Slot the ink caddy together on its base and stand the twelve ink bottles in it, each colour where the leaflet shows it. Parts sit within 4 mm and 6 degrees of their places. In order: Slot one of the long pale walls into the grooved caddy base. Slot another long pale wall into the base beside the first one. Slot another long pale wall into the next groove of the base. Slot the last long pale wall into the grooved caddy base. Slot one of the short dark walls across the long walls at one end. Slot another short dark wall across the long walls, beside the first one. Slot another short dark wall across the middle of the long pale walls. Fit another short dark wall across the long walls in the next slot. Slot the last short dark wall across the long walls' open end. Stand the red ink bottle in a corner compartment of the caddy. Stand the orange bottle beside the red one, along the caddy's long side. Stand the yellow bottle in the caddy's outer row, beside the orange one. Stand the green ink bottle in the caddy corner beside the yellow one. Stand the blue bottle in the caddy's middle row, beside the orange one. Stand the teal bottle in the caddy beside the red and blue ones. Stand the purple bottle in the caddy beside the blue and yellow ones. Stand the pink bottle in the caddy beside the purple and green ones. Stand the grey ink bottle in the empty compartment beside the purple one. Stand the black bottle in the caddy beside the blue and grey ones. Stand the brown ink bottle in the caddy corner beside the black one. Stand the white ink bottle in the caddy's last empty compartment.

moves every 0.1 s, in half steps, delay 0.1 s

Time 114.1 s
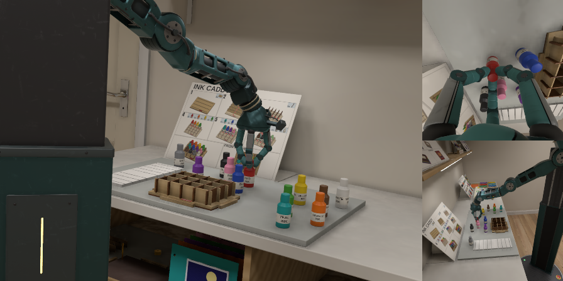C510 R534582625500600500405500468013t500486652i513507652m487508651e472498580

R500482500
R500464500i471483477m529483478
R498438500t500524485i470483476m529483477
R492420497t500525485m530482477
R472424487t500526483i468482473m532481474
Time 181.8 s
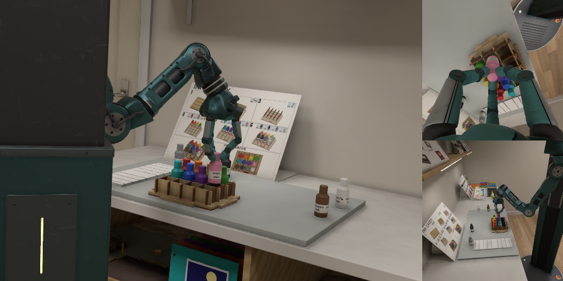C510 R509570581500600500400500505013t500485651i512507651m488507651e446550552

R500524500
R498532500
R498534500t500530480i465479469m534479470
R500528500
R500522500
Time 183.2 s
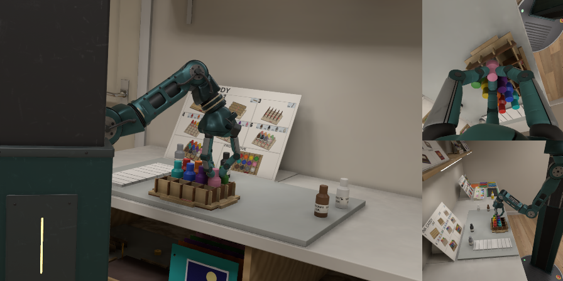C510 R509580581500600501400500505016t500483652i514508652m486508652e442552549

Rt500499499
Ri501500499
Rm500500499
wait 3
R500498500
R500494500
R500478500
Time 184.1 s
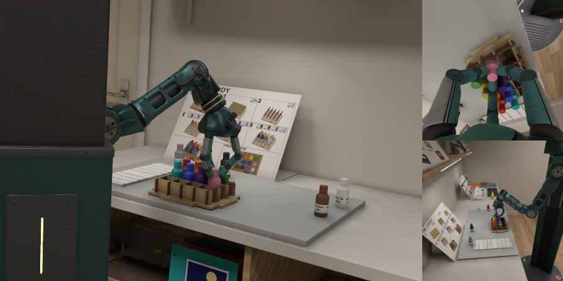C510 R509580581500600500400500505019t500482651i515509651m485509651e442552549

R499462504t500499500i501500500m499500500
R492450521500498500500
R484450546500496500500t500499501i502501501m498501501
R475470575500492500500t500498501i502501501m497502501
R467494598498490502500t500498501i503501501
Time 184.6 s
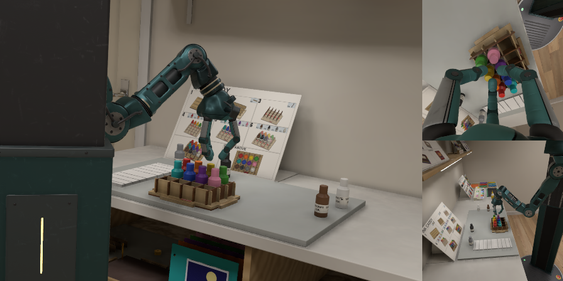C510 R507570588501600501400501503021t500481651i516509651m484509651e445550554

R466504606498490502500t500498501m498501501
R465504608500490500500
R463506607502490500500
R464506605502490500500m499500500
R464506605502488500500
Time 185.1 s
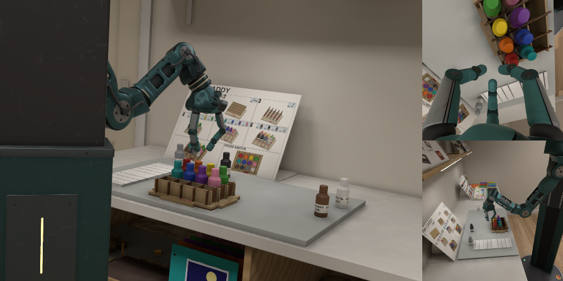C510 R498571616500600500400500494026t500478652i518511652m482511652e445545567

R465504608502488500500
R465504608502490500500
R464504605502490500500
R464506605502490500500
R466504606502490500500
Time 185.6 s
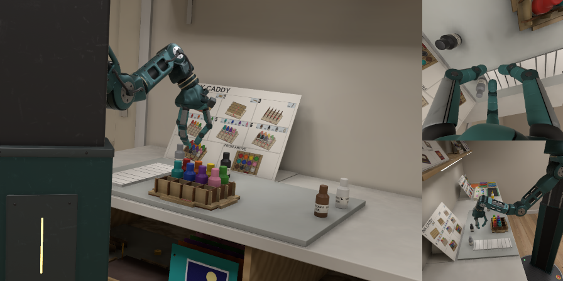C510 R489572644500600500401500484027t500478652i518511652m481511652e443535583

R467504600502490500500
R471504588502490498500
R479508563
R487512538502496500500
R495510517
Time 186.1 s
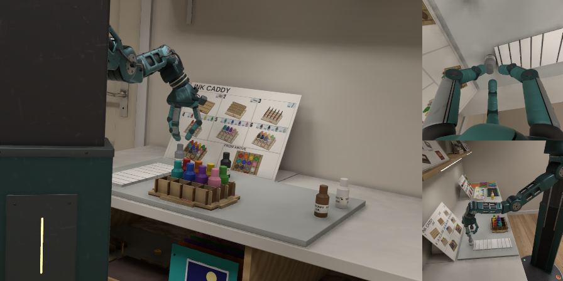C510 R481574666500600500403500477027t500478652i518511652m481511652e441519599

hold
hold
hold
hold
hold
hold
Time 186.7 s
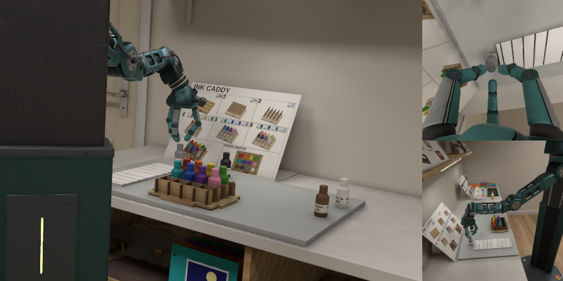C510 R481575667499600501403500476027t500478652i518511652m481511652e441517601

R502514500
R504528501t500503500i498499500m502499500
R504532501t500505500i496498500m504498500
R502528502t500505500
R500516500t500505500i496498500m504498500
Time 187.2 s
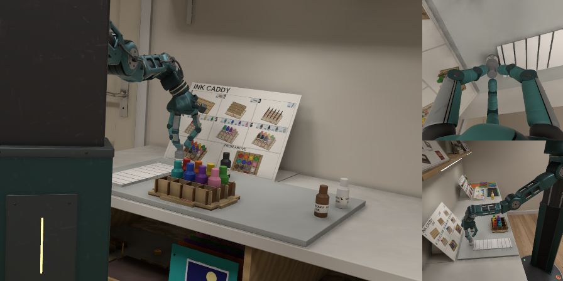C510 R482581667499600500403499476022t500482652i516510652m483510652e442516601

R500506500t500505500i496498500m504498500
Rt500500499i496498500m502499500
Rt500506497i493496496m508496496
Rt500519490i478487485m523487485
Rt500530481i467481471m534480471
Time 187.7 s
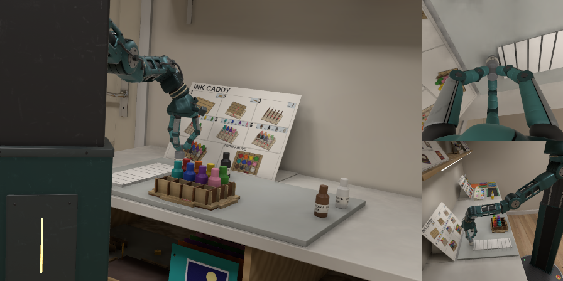C510 R482582667499600501403500476015t500484652i513508652m486508652e442515602

Rt500531479i464479468m537479467
hold
Ri465480469
hold
R500496500
R500480500
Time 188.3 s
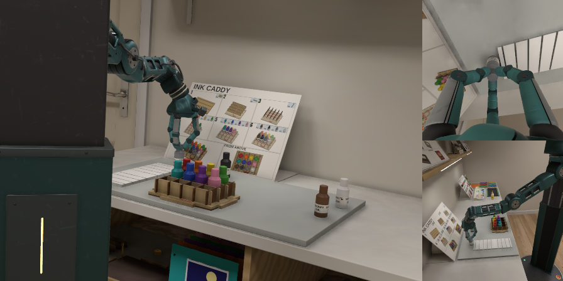C510 R482582668499600501403500476012t500486651i512507651m486508651e442515602

R500460500
R500434498
R502414490
R506416463
R510432431500500500500
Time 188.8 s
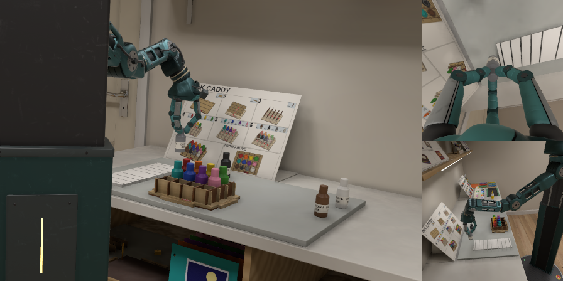C510 R482567666500600501403500476012t500486651i512507651m486508651e442517601

R516460405
R518480394500500498500
R519490390
R519490390
R519492390498500500500
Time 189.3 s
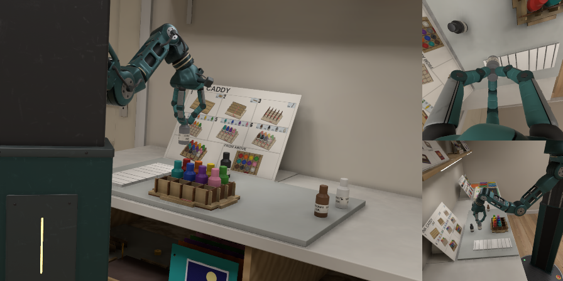C510 R486558641501600503403502476012t500486651i512507651m486508651e442533586

R519492390500500500500
R519492388
R521490388500500500500
R521490390
R519490390
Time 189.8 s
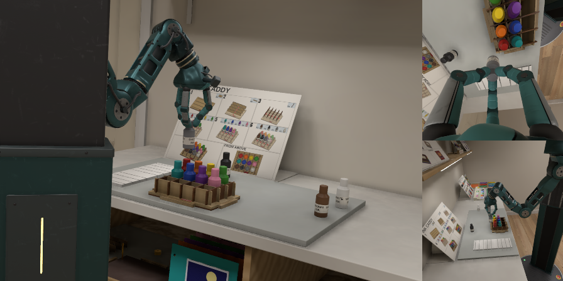C510 R491555612502600504403503476012t500486651i512507651m486508651e444544570

R519490390500500498500
R518492392
R518504394
R516522405
R510552439497500504500
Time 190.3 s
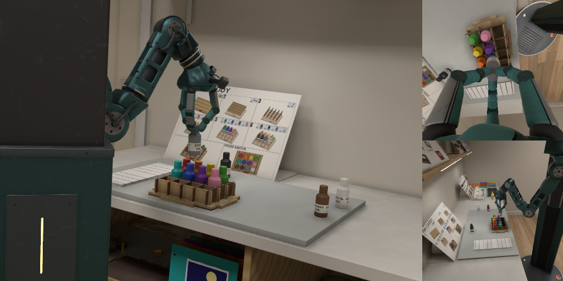C510 R495555584503600505403504476012t500486651i512507651m486508651e445550554

R505572472
R501568494497502504500
R498548500
R500524502498500500500
hold
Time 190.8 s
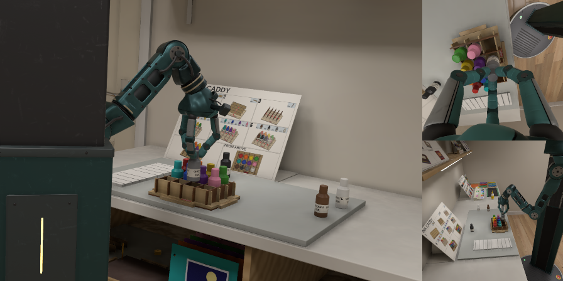C510 R496569578500600503403501476012t500486651i512507651m486508651e437554545

hold
hold
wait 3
R500504500
R502510500502500502500
R500518500i465481470m536478467
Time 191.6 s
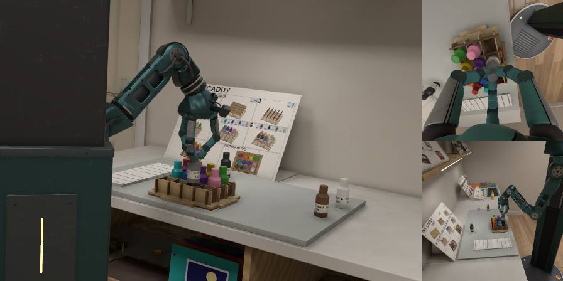C510 R496570578500600503403501476012t500486651i512507651m486508651e436554545

R500524500
R498530500
R500532500
R500528500
R500522500
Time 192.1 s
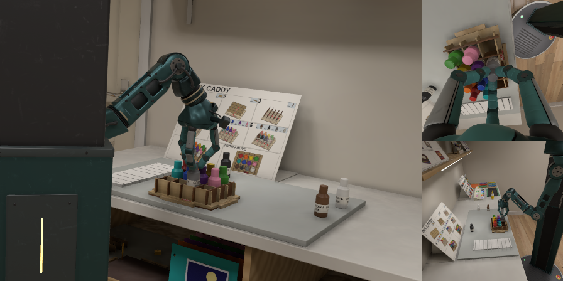C510 R496577578499600503403500476012t500486651i512507651m486508651e433555543

R500516500
R500508500500500498500i465481470m536478467
Ri465481470m536478467
Ri465481470m536478467
Ri465481470m536478467
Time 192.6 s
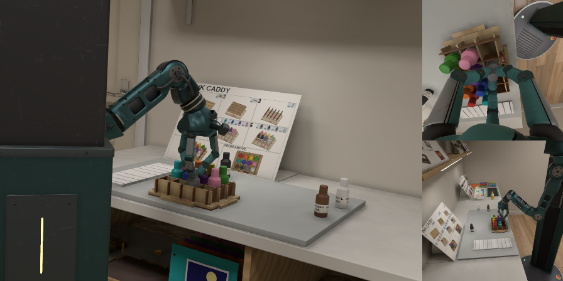C510 R496580578500600503403501476012t500486651i512507651m486508651e431556541

Ri465481470m536478467
Rt500523486i472485479m529482477
Rt500508496i489494494m511493494
Rt500499500i500500501m500500501
Rt500499500i501501500m499501500
Rt500499500i501501500m499501500
Rt500499499i502501499m499501499
Rt500498499m499501499
hold
Rt500499500
hold
Rt500499501i502501501m500500501
R500498500t500498501m499500501
R500494500t500498501i502501501
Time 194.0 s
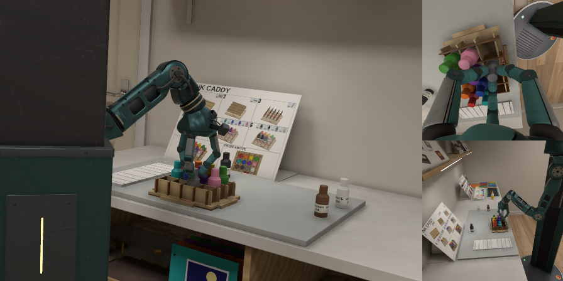C510 R496580578500600503403501476021t500482651i516509651m483510651e431556541

R500480500
R501464504t500498500i502501500m499501500
R505450519t500498500
R510448538i502501500
R519470566500500498500
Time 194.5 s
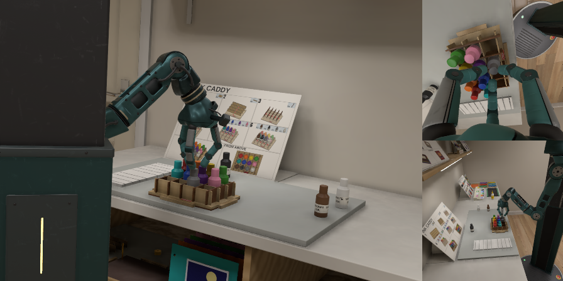C510 R497573579500600503403501476025t500479652i518510652m482510652e435555544

R525494590499500496500
R527506602499500494500
R529506604501500494500
R529506602501500494500
R527506602501500494500
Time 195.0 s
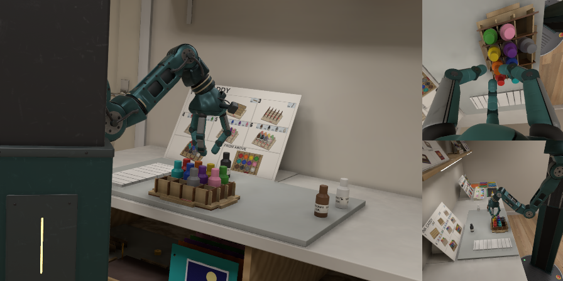C510 R503570602503600503403504476027t500478652i519511652m482511652e444549558

R527506602501500494500
R529506602503500494500
R529506602503500494500
R528508600501500494500
R525506593501500494500
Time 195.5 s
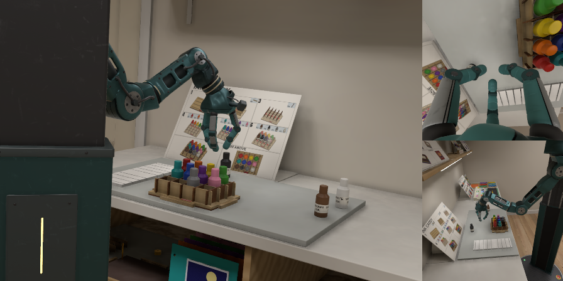C510 R511572629507600503403508476027t500478652i519511652m482511652e451538574

R522506583503500494500
R519510558503500494500
R510512534
R506510515
R501504504
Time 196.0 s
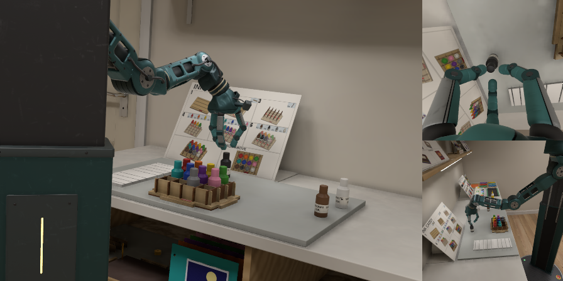C510 R516574647511599503404511476027t500478652i519511652m482511652e455525587

hold
hold
hold
hold
hold
R502514498
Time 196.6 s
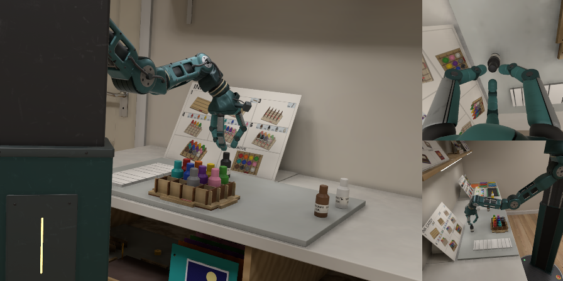C510 R516575648511599504404512476027t500478652i519511652m482511652e455525587

R504530499t500502500i498499500m502499500
R504536501t500504500i497498500m504498500
R502532502t500504500
R500520500t500504500i496498500m504498500
Rt500504500i496498500m504498500
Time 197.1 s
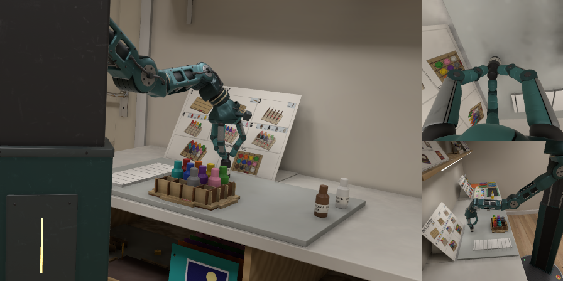C510 R517582648511599503404512476020t500482652i517510652m485509652e456524588

Rt500504500m504498500
Rt500501500i499500500m501499500
R500500500t500512494i485491491m516491490
Rt500524485i471483478m530483477
Rt500531478i463479466m537478465
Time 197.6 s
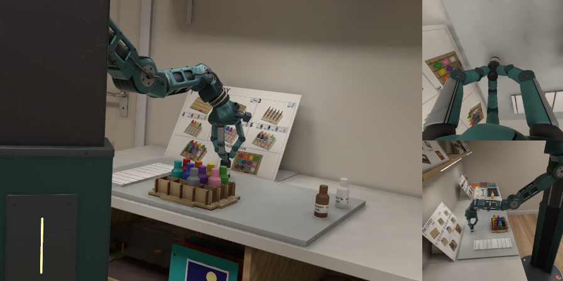C510 R517583648511599503404512476015t500485652i514508652m487507652e455525587

Rt500530479i464479468m536479467
Rt500529480
hold
R500496500t500528481
R500482500
R500464500
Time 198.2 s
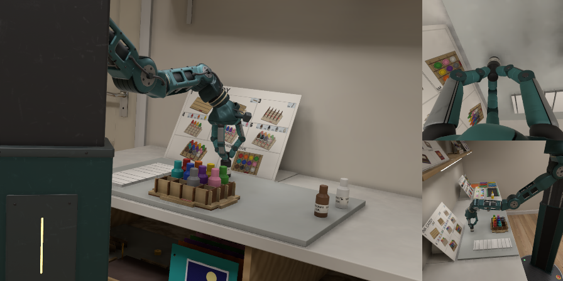C510 R517582648511599504404512476013t500486651i514508651m488507651e455524588

R498440500
R497422493
R490418474
R480426450
R468450428498500502500
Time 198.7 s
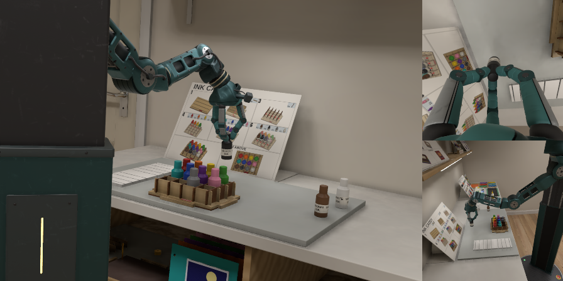C510 R516566646512599504404512476013t500486651i514508651m488507651e455526587

R460472412
R458486404497500504500
R458490404
R458490404
R458490404497500504500
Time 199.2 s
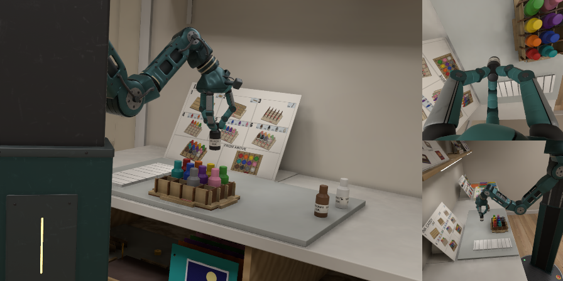C510 R506558624511599504404511476013t500486651i514508651m488507651e449539574

R457488406
R459488406
R458488404499500504500
R458492404
R460510410497502504500
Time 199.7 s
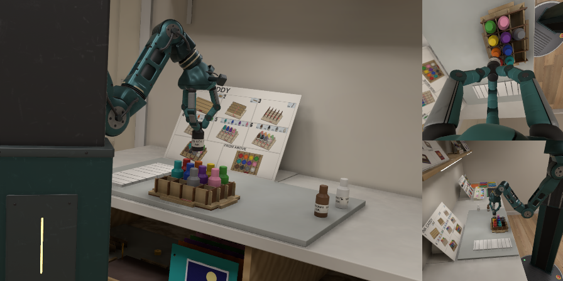C510 R495554599509599504404510476013t500486651i514508651m488507651e443548560

R466532423
R478556452
R491568480
R498562498
R500544500
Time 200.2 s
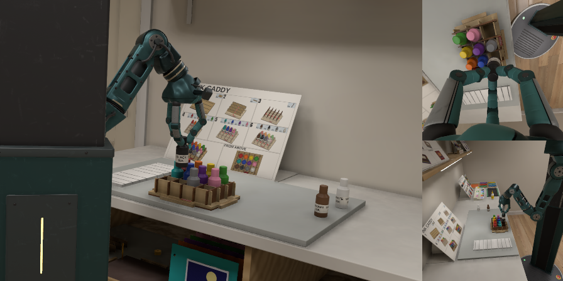C510 R488564583508600503403508476013t500486651i514508651m488507651e432555546

R500522500
hold
hold
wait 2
Rm536481468
Rm536481468
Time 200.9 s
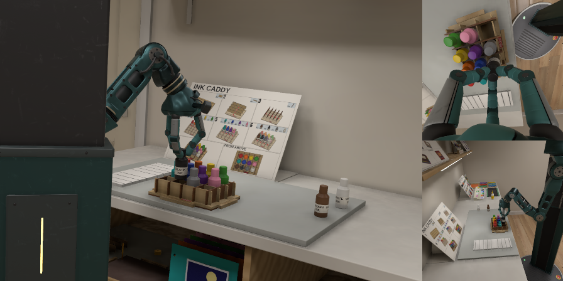C510 R488570583508600503403508476013t500486651i514508651m488507651e429556543

Rm536481468
Rm536481468
Rm536481468
Rm536481468
R502506502500500502500m536481468
R504512503499500504500m536481468
R502518500i464480468m536481468
R500524500i464480468m536481468
R498530500i464480468m536481468
R500532500i464480468m536481468
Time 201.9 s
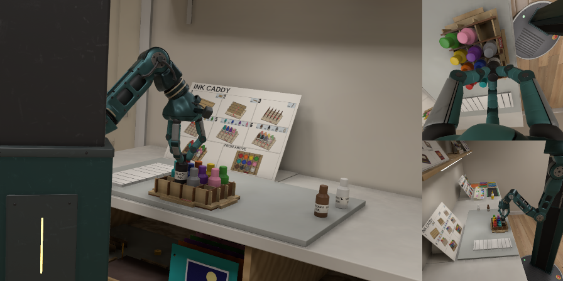C510 R488574583506600502403506476013t500486651i514508651m488507651e428556542

R500530500i464480468m536481468
R500524500i464480468m536481468
R500514500i464480468m536481468
R500508500i464480468m536481468
Ri464480468m536481468
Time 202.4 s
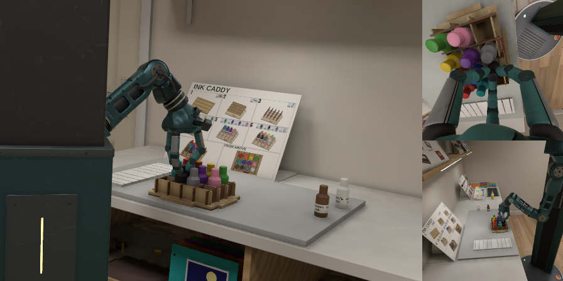C510 R488580583506600502403506476013t500486651i514508651m488507651e425557540

Ri464480468m536481468
Rm537481468
Ri464480468m537481467
Rt500522487i471484478m530485478
Rt500508496i489494494m511494494
Rt500499500i500500501m499500500
R500500500t500499500i501500500
Rt500499500i501501500m499501500
Rt500499499i501501499
Rm499500499
hold
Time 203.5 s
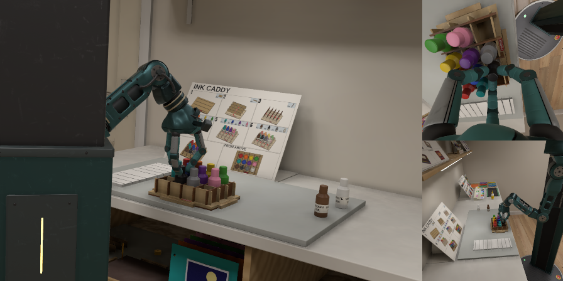C510 R488581583506600502403506476019t500483651i516509651m485508652e425557540

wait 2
R500498500
hold
R500494500
R500480500
R504462499t500499500i501500500m499500500
R521448497
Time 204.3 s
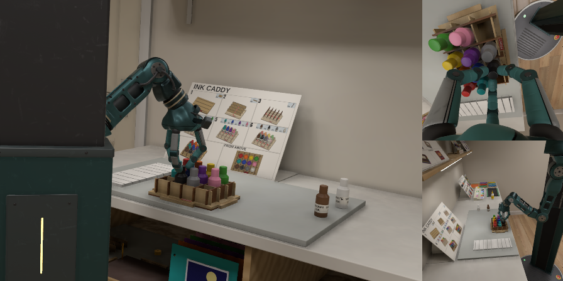C510 R488578583506600502403506476019t500483651i516509651m485509651e425556540

R542446493500502500500t500498501i501501501m497501501
R571468488500504500500t500497501i502501501
R596494484498506498500m497502501
R607506482498508498500t500498501
R609506480501508496500
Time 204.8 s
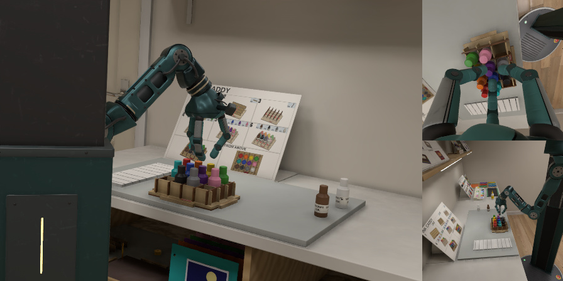C510 R505570580507600502402507480025t500479652i518510652m482510652e438553547

R609506480501508496500t500499501
R609506482501508496500
R609506482501508496500
R609506482501508496500
R609506482501508496500
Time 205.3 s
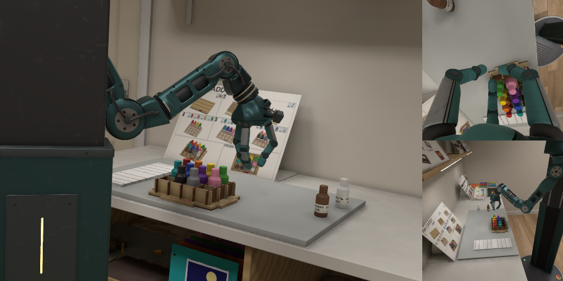C510 R534572575508600501401508487027t500478653i518511652m481511652e455546549

R609506482501508496500
R609506482501508496500
R607506482501508494500
R600506483501506494500
R590506485501506496500
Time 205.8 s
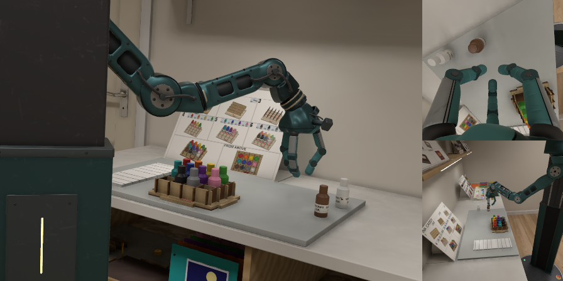C510 R562573570510599501401510494027t500478653i518511652m481511652e475532550

R564510491
R539512495501502496500
R516510499
hold
hold
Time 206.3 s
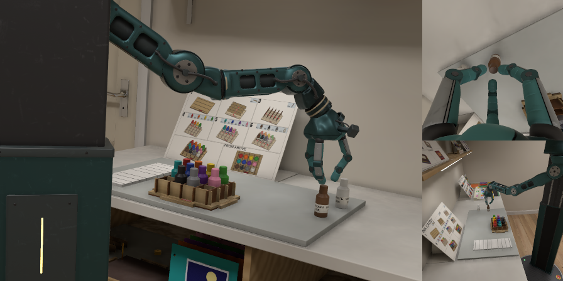C510 R574575567511599501401511496027t500478653i518511652m481511652e486519550

R500500502
hold
hold
R500500500
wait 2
R500514500
R500530500t500503500i499499501m502499501
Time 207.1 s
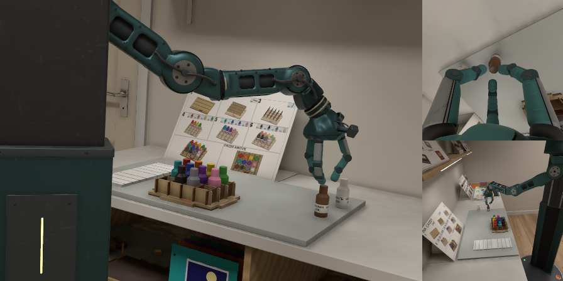C510 R574575568512599501401512496027t500478653i518511652m481511652e486519550

R500534500t500505500i497498501m504498501
R500530500t500505500i496498500m504498500
R500518500t500505500i495497500m505497500
Rt500505500i495497500m506497500
Rt500501500i499500500m503498500
